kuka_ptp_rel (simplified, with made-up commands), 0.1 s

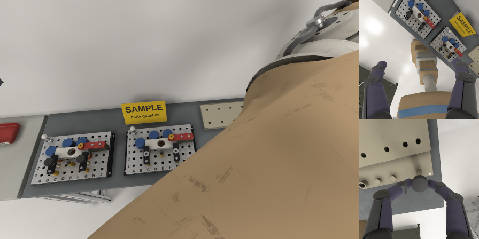R joints 40 94 -146 92 16 2 -125, -58 -608 77, -1 0 -100, -85 -53 0, 26, tips 0 -20 146, 0 22 146. L joints 147 -9 -135 74 -50 68 -95, 402 76 527, 0 0 -100, 0 -100 0, 126, tips 0 75 146, 0 -74 147. Torso joints 671. Base. Head -49 60. Camera 57 -54 723, 33 -37 -87, -75 -66 0

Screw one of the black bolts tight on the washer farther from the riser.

R: PTP_REL {A1 -5.19, A2 3.12, A3 6.69, A4 2.70, A5 -1.82, A6 0.35, A7 -1.48}
R: GRIP(11.0)
L: PTP_REL {A1 0.11, A2 -0.02, A3 -0.23, A4 0.08, A5 0.51, A6 0.11, A7 0.31}
